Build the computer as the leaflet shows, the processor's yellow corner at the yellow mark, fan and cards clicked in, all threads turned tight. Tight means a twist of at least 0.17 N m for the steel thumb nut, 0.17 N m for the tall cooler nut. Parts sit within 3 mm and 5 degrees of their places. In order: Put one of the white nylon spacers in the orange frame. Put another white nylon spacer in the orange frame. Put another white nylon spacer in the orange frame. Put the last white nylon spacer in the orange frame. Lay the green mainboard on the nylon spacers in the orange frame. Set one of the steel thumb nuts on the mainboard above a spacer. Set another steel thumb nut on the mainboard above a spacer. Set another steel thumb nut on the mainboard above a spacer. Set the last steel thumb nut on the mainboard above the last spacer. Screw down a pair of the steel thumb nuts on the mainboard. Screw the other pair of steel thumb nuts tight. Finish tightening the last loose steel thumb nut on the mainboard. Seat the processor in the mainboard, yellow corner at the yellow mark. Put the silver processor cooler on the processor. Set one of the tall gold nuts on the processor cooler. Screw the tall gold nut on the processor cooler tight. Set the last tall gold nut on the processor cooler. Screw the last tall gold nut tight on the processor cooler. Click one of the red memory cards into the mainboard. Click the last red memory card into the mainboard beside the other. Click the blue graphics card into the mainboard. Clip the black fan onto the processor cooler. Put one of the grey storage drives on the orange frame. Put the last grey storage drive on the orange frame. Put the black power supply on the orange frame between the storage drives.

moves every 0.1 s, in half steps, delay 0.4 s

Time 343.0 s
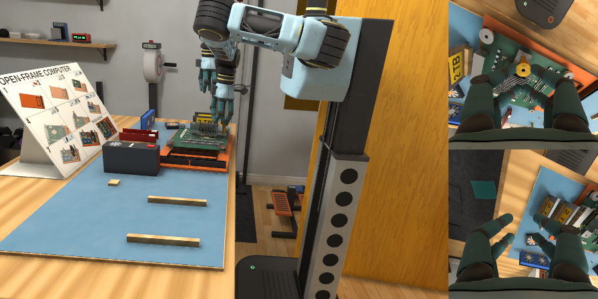C521 R483556589500600499532499405030t519477631i519523631m481523631r481477631e547497632 L500572523492600497528500404018t519517631i519483631m481492628r481505628e495490453

L519498513500654500500
L521498511500654500500e498514496
L522498506502654500500e497514492
L524498500502656500500e498512494
L526498496502656500500e498514494
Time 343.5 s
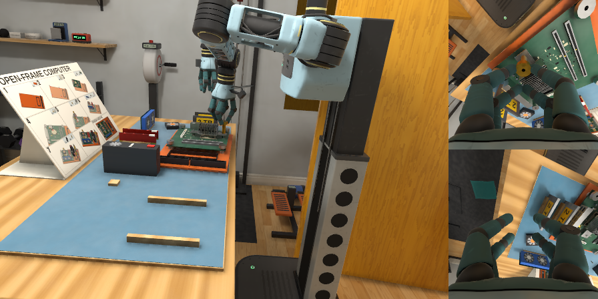C521 R483556589500600499532499405030t519477631i519523631m481523631r481477631e547497632 L501572527494600505434500425018t519517631i519483631m481492628r481505628e495491452

L523498490500656500500e500510500
L521498487500652500500t500493498i500511497m500502499r500498499e500510500
L517498485500634500500t500498499i500504499m500501500r500499500
L513498485500610500500t500501500i500499500m500499500r500501500
L509498489500572500500t500504500i500497499m500497500r500503500
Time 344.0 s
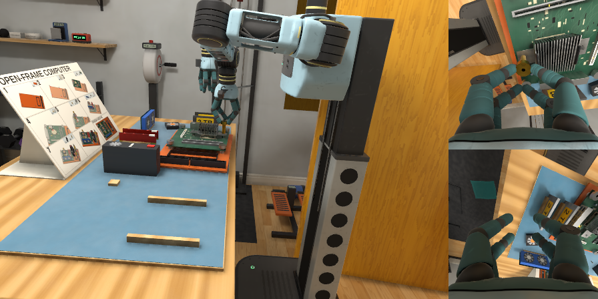C521 R483556589500600499532499405030t519477631i519523631m481523631r481477631e547497632 L506572528503600508407500536018t519517631i519483631m481492628r481505628e494494451

Lt500505500i500496499m500495500r500505500
hold
Lt500501500i500499500m500494501r500508501
Lm500493502r500509502
Lm500493502r500509502
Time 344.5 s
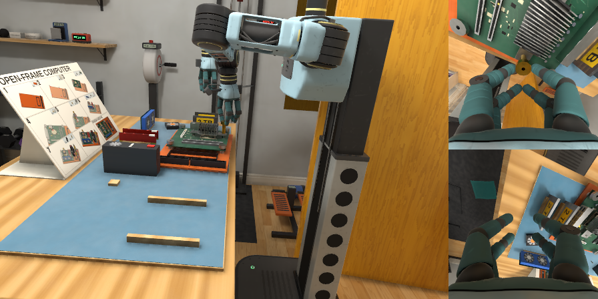C521 R483556589500600499532499405030t519477631i519523631m481523631r481477631e547498632 L508572526508600503462500592023t519520631i519480631m481490628r481507628e494496451

L500500498500484500500r500507502
L498502502502456500500m500496501
L494502506502420500500r500503501e500494498
L491502511500386500500
L487500511500362500500
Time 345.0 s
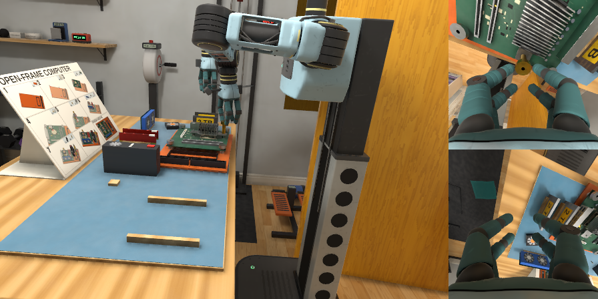C521 R483556589500600499532499405030t519477631i519523631m481523631r481477631e547498632 L508572526508600503464500593027t519522631i519479631m481481630r481518630e494496451

L483500509500350500500e502484506
L482498503500346500500i500499500
L480498499500346500500
L480498495500346500500
L481500491500346500500e500490504
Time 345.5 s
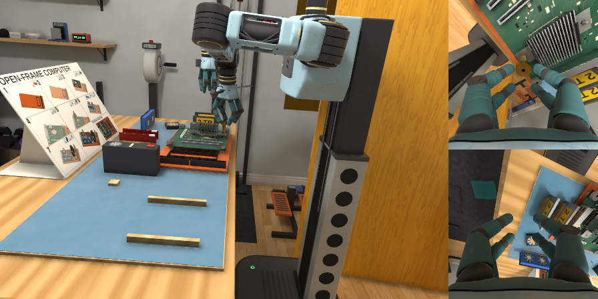C521 R483556589500600499532499405030t519477631i519523631m481523631r481477631e547497632 L506572528505600508413500550027t519522631i519479631m481479631r481521631e494495451

L483500485500346500500e503484508
L487500481500346500500
L491498479500346500500
L494498478500346500500
L500498476500346500500e500496504
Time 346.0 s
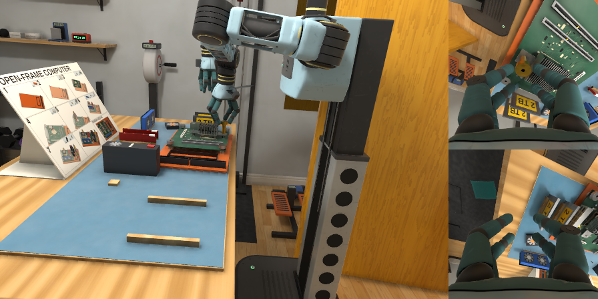C521 R483556589500600499532499405030t519477631i519523631m481523631r481477631e547497632 L502572527496600507417500445028t519522631i519478631m481479631r481521631e494492452

L504500476500344500500e500496504
L510498477500344502500e500494504
L515500479500346500500e500498502
L519498483500346500500e500498502
L521500487500346500500e500500502
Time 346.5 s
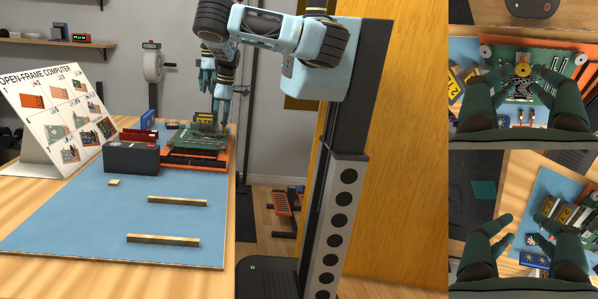C521 R483556589500600499532499405030t519477631i519523631m481523631r481477631e547497632 L500572523492600499512500401028t519522631i519478631m481479631r481521631e495491452

L521498491500346500500e502494506
L524500494500346500500
L522498498500356500500t500495500i500504500m500504500r500496500
L520498503500374500500
L512498501500424500500t500495500i500504500r500496500
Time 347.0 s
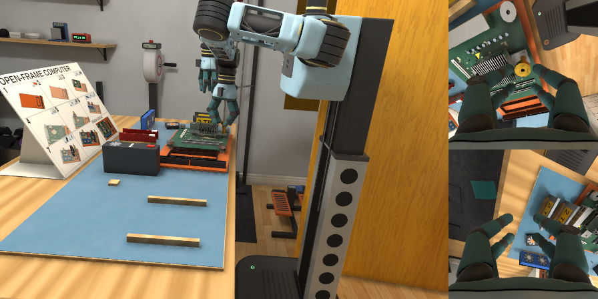C521 R483556589500600499532499405030t519477631i519523631m481523631r481477631e547497632 L503572520497600492594500467028t519522631i519478631m481479631r481521631e495490453

L504500498500490500500t499500500i500504500m500504500r500496500
L494500494500558500500i500499500r500496500e500500502
L485500493500608500500t500497499i500502500m500501500r500499500
L482500497500636500500t500493498i500507498m500505498r500495498
L480498499500648500500t500490497i500513496m500509496r500491496e500500502
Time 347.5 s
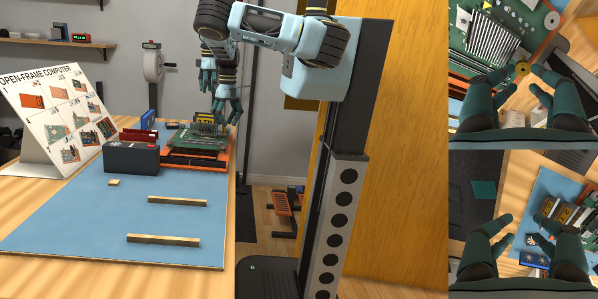C521 R483556589500600499532499405030t519477631i519523631m481523631r481477631e547497632 L506572520504600493587500550021t519518631i519481631m481482631r481518631e495489453

L480498503500652500500t500490497i500514495m500510496r500490496
L482498507500654502500i500514495m500508497r500492497
L485498513500656502500t500491497m500504499
L489498517500656502500e500502500
L493498519500654500500e500502500
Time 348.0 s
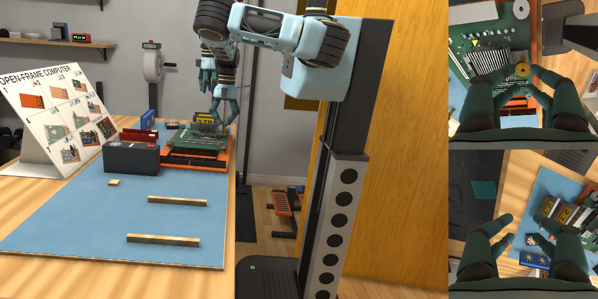C521 R483556589500600499532499405030t519477631i519523631m481523631r481477631e547497632 L503572520498600492596500472018t519517631i519482631m481489628r481510629e495490453

L497498520500654500500e500502500
L504498522500654500500e498508494
L508498522500656500500e498510496
L513498519500656502500e498510494
L517498515502654502500e500506496
